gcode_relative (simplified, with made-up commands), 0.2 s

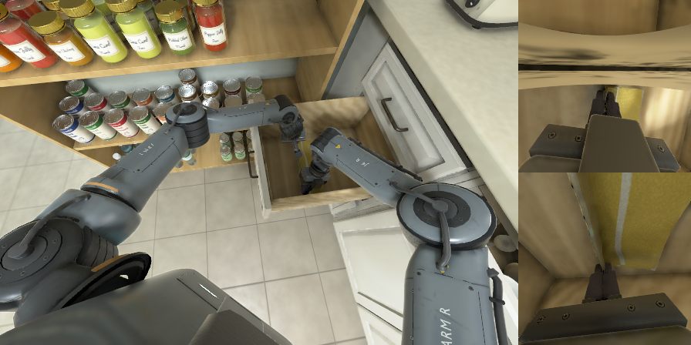R 470 -35 487, -36 -4 -93, 57 -80 -19, 5. L 662 110 487, 39 -8 -92, 47 -84 27, 8. Base. Head 31 69. Camera 208 29 1185, 31 19 -93, 52 -85 0

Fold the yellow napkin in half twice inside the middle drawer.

T1 G91 G1 X-0.6 Y1.0 Z-0.8 A0.4 B0.1 C0.0 S30.0
T2 G91 G1 X-1.5 Y1.1 Z0.3 A0.2 B0.4 C0.0 S30.1
